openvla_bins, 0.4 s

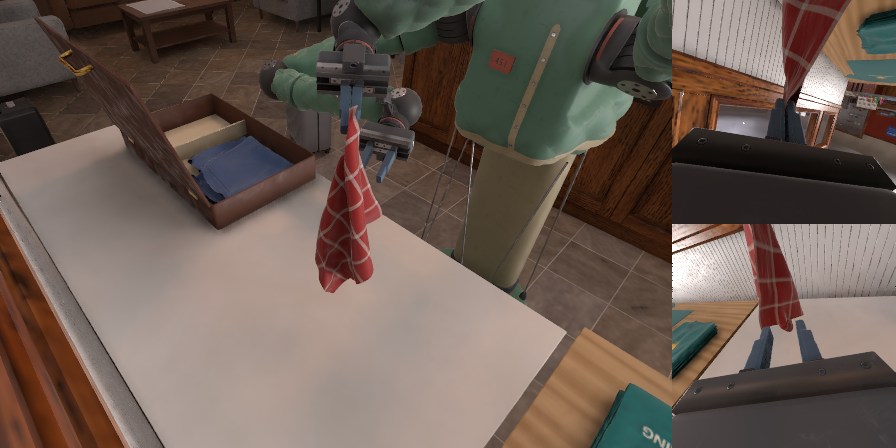R 68 -102 813, -39 77 -51, -92 -28 29, 33. L 19 -146 594, -8 91 -41, 100 7 -3, 2. Base. Camera 736, 1 -74 -67

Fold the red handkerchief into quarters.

131 125 124 131 138 136 69 130 122 125 131 97 95 4 128 128 128
